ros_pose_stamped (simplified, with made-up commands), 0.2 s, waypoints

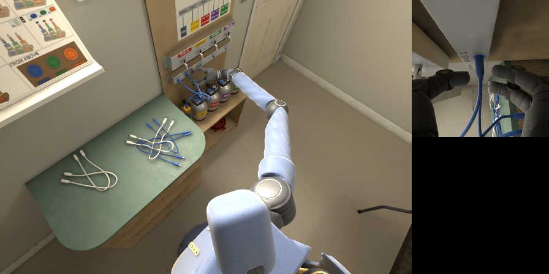R 949 -632 899, 56 83 -1, -9 5 -99, 32, tips 0 -28 158, 15 27 160, -15 26 160. Base. Camera 154 46 1950, 32 -36 -88, -69 -72 5
pose: {position: {x: 0.9487, y: -0.6316, z: 0.8991}, orientation: {x: -0.668, y: 0.244, z: -0.172, w: 0.682}}
gripper: {position: 0.0320}
thumb: {thumb_x: 0.0000, thumb_y: -0.0280, thumb_z: 0.1583}
index: {index_x: 0.0152, index_y: 0.0267, index_z: 0.1603}
middle: {middle_x: -0.0152, middle_y: 0.0262, middle_z: 0.1600}
base: {forward: 0.0000, left: 0.0000, turn_left: 0.000}

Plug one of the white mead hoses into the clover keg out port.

pose: {position: {x: 0.9209, y: -0.6541, z: 0.9001}, orientation: {x: -0.668, y: 0.243, z: -0.171, w: 0.682}}
gripper: {position: 0.0321}
thumb: {thumb_x: 0.0000, thumb_y: -0.0283, thumb_z: 0.1584}
index: {index_x: 0.0152, index_y: 0.0264, index_z: 0.1601}
middle: {middle_x: -0.0152, middle_y: 0.0262, middle_z: 0.1599}
base: {forward: 0.0001, left: 0.0000, turn_left: 0.000}
